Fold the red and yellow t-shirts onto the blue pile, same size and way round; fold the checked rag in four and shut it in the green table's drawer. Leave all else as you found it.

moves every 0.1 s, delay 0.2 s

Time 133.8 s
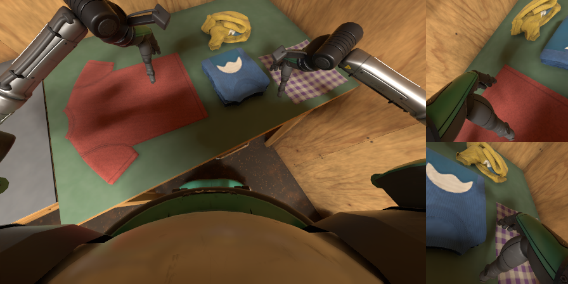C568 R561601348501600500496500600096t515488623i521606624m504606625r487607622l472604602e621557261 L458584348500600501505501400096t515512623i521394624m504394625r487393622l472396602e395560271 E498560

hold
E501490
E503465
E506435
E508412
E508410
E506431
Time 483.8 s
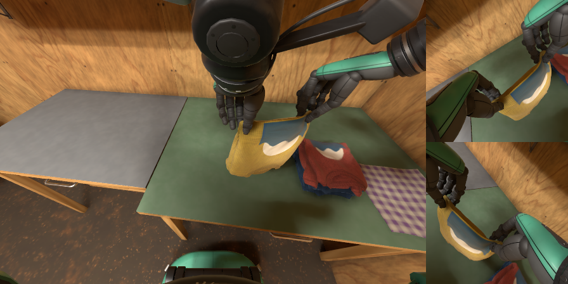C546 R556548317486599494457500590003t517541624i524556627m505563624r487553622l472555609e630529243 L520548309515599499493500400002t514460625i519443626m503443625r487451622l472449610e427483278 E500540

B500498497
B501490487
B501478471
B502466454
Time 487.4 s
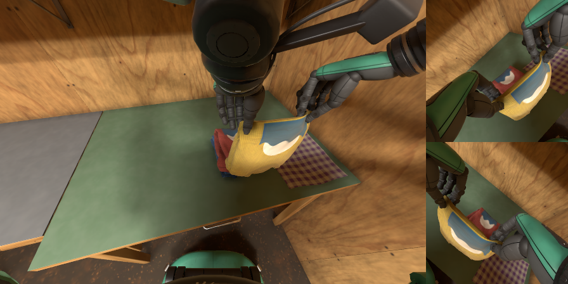C546 R556548317486599494457500590003t516541624i524556627m505563624r487553622l472555609e630529243 L520548309515599499493500400002t515460625i519443626m503444625r487451622l472449610e427483278 E500540

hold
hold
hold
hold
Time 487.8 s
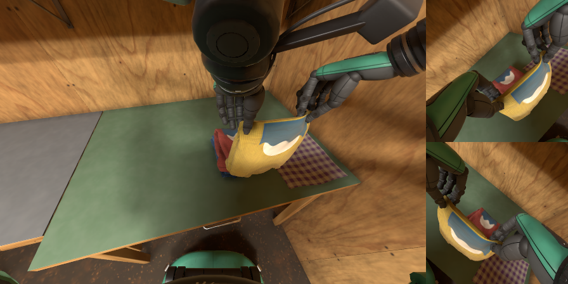C546 R556548317486599494457500590003t516541624i524556627m505563624r487553622l472555609e630529243 L520548309515599499493500400002t515460625i519443626m503444625r487451622l472449610e427483278 E500540

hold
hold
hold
R499501503 L499502503
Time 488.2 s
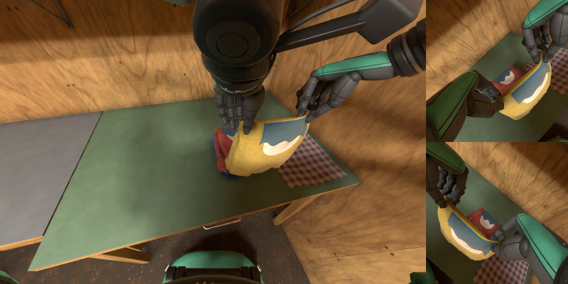C546 R556548317486599494457500590003t516541624i524556627m505563624r487553622l472555609e630529243 L520548309515599499493500400002t515460625i519443626m503444625r487451622l472449610e427483278 E500540

R499504506 L499504506
R498507510 L498506509
R497509513500499500500 L498509511500499500500
R497510514 L497511513
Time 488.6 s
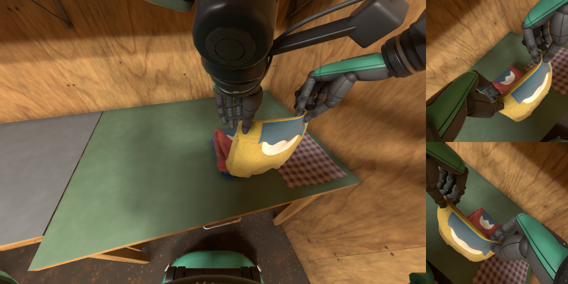C546 R555550319486599494457500590003t516541624i524556627m505563624r487553622l472555609e630529244 L520549311515599499493500400002t515460625i519443626m503444625r487451622l472449610e427483279 E500540

R497512514 L497512513
R497513513499500500500 L497513513499500500500
R497515512 L497515512
R497516511498500499500 L497516511498500499500
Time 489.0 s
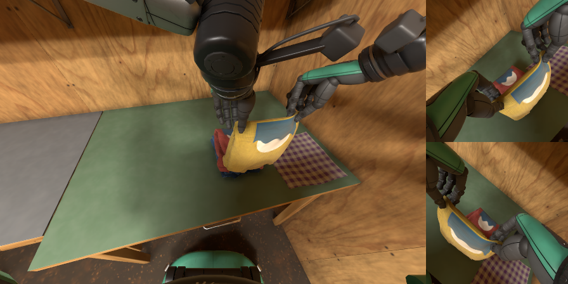C546 R554554325487599493456500590003t516541624i524556627m505563624r487553622l472555609e629529248 L519554316515599499494500400002t515460625i519443626m503444625r487451622l472449610e427486281 E500540

R497517510498500499500 L497517510498500499500e500507506
R497516510497500499500 L497516510497499499500e500506505
R497515511 L497515510
R497514512497500500500 L497515512497500499500
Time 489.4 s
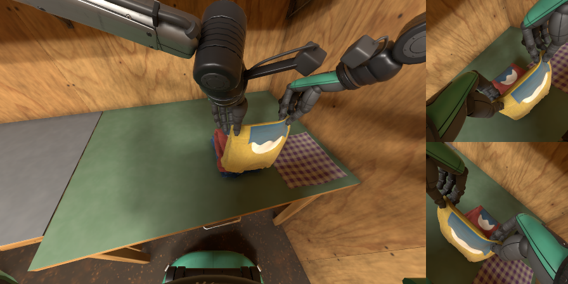C546 R553561329488599490456504590003t516541624i524556627m505563624r487553622l472555609e628529252 L518561321516599496494497400002t515460625i519443626m503444625r487451622l472449610e427489284 E500540

R497513513497500499500 L497513514496500499500
R496512515496500499500 L496513515496500499500
R496512516496500499500 L496512515496500499500
R496512516496500499500 L495511516496500499500
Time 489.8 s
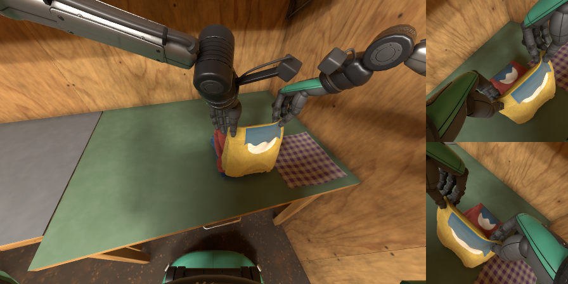C546 R552567334489598485456508589003t516541624i524556627m505563624r487553622l472555609e626529258 L517567326517598491494492401002t515460625i519443626m503444625r487451622l472449610e426493287 E500540

R496511516497500499500 L495510516496500499500
R496509516497500499500e491496516 L496509516497500499500
R496507515497500499500e491496515 L497508515497500499500
R497505513498500499500 L497506513498500499500
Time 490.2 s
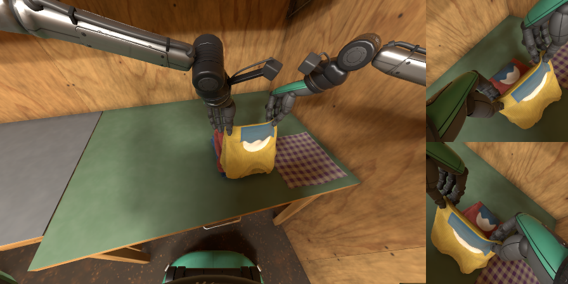C546 R550572341490597479456514589003t516541624i524556627m505563624r487553622l472555609e623530265 L515572332518597485494486401002t515460625i519443626m503444625r487451622l472449610e425498289 E500540

R498505509498500499500 L497504509498500499500
R499502505 L498502505
hold
hold
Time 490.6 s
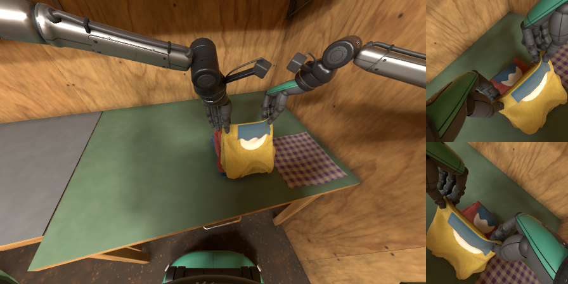C546 R549574346491597476456518588003t516541624i524556627m505563624r487553622l472555609e619529271 L514574337519596482494483402002t515460625i519443626m503444625r487451622l472449610e425501291 E500540

hold
hold
R499501503 L500501503499500500500
R498503506499500500500 L499503506
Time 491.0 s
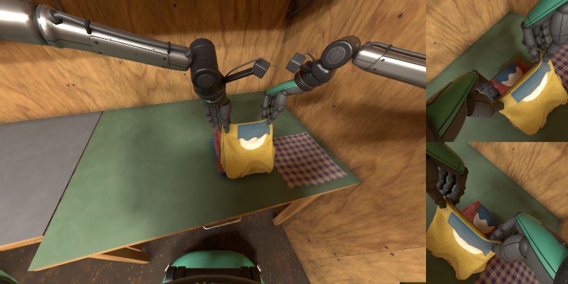C546 R549574346491597476456518588003t516541624i524556627m505563624r487553622l472555609e619529272 L514574337519596482494483402002t515460625i519443626m503444625r487451622l472449610e425502292 E500540

R497506510497500500500 L498506509498500499500e503504503
R497508512497500499500 L497508512497500499500
R497509514497500499500 L496509514496500499500
R497510515497500499500 L496510515496500499500
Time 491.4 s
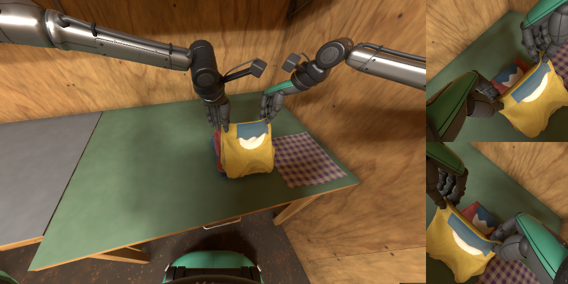C546 R548576349491596474456520588003t516541624i524555627m505563624r487553622l472555609e617529274 L513576340520596480494481402002t515460625i519443626m503444625r487451622l472449610e425503292 E500540

R496510515496500499500 L496510516497500499500
R496511515496500499500 L496511515497500499500
R496511515497500499500 L496511515496500499500
R496511515497500499500 L496511515496500499500
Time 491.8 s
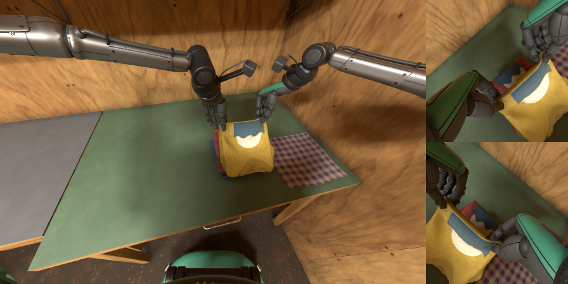C546 R547580354492595468456525586003t516541624i524555627m505563624r487553622l472555609e612530280 L512580346521594475493476403002t515460625i519443626m503444625r487451622l472449610e426507294 E500540

R496511514497500499500 L497511514497500499500
R496511514496500499500 L497511514497500499500
R497511514496500499500 L497511514496500499500
R497512514497500499500 L496512514496500499500
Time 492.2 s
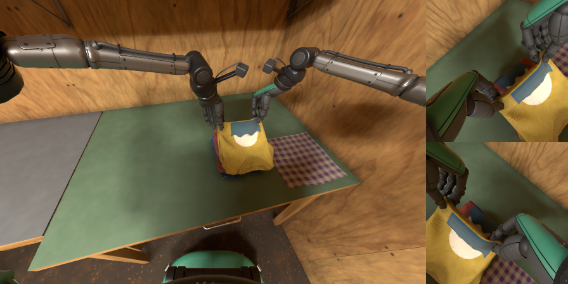C546 R545585360494593464456530585003t515541624i524555627m505563624r487553622l472555609e606532286 L510585352522593470493471405002t515460625i519443626m503444625r487451622l472449610e427513297 E500540

R496512514497500499500 L496513513497499499500e506510504
R496512514497500499500 L496513513497499499500e507510504
R496512513497500499500 L497512513497500499500
R497513512497500499500 L497513513496500499500
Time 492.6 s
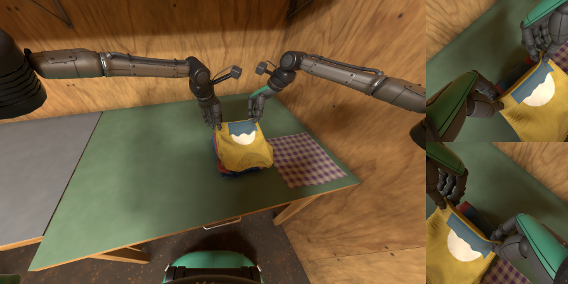C546 R544590366495591458457536583003t515541624i524555627m505563624r487553622l472555609e598534292 L509590357523591465493466406002t515460625i519443626m503444625r487451622l472449610e429518299 E500540

R497512512497500499500 L497513512496500499500
R497512511497500499500 L497511511497500499500
R498509509498500499500 L498509509498500499500
R499506506498500499500 L498507506
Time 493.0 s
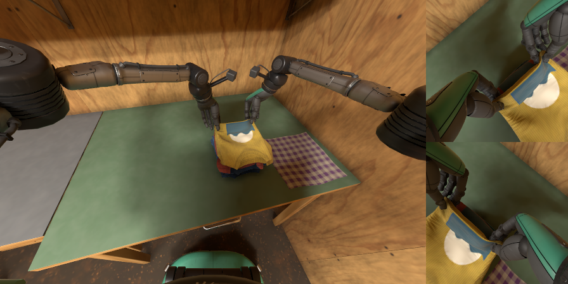C546 R543596371496589454457540581003t515541624i524555627m505563624r487553622l472555609e589537296 L508596363524588460492460409002t515460625i519443626m503444625r487451622l472449610e433524301 E500540

R499503503 L499503503499500500500
hold
R500500500
hold
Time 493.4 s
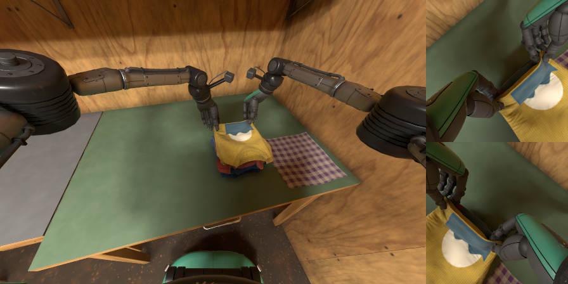C546 R542598373496587451458543580003t515541624i524555627m505563624r487553622l472555609e583539299 L507598365525587458492458409002t515460625i519443626m503444625r487451622l472449610e435528302 E500540

hold
hold
hold
R501499501
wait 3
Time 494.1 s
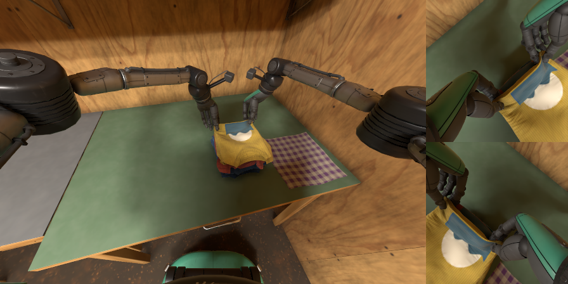C546 R542598374497588452458543580003t515541624i524555627m505563624r487553622l472555609e583539299 L507598365525587458492458409002t515460625i519443626m503444625r487451622l472449610e435528302 E500540

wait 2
R500500501501500500500t503527487i495481492m500496499r500501500l500501500 L500500501501500500500t504470486i501518493m501507497r500498500l500499500
R499500502502500500500t501511495i497494497m500499500r500507500l500506500 L500500502502500500500t502486494i501507497m501499499r500492500l500495500
R499500502503500500500t501492500i500507499m500503501r500510500l500511500 L499500503502500501500t500506499i501495499m500492500r500486500l499487500
R499499502t503485500i503507498m500504501r501507499l500509500 L499500503502500501500t499514499i500490499m500490500r501489500l500484500
R500499503502500501500t502483501i501511498m499505501r500509500l500508500 L499500502503500501500t499515499i500490499m500490500r501492500
